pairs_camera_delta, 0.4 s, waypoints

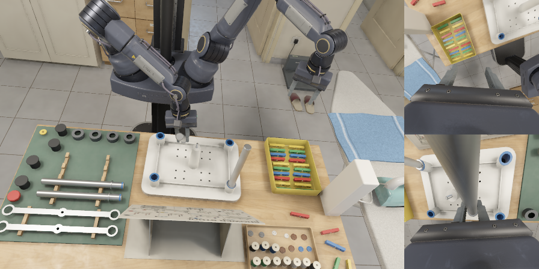R -74 15 1103, 1 74 67, -100 3 -1, 24. L 349 -135 1022, -13 60 79, -89 -42 18, 66. Base. Camera 1061, 13 -60 -79

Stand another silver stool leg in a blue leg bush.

R: position x=+105 y=-29 z=+15 rotation rx=-13.2 ry=-16.9 rz=-21.1 grip=-14 | L: position x=+0 y=+0 z=+0 | base forward=+0 left=+0 turn_left=+0.0
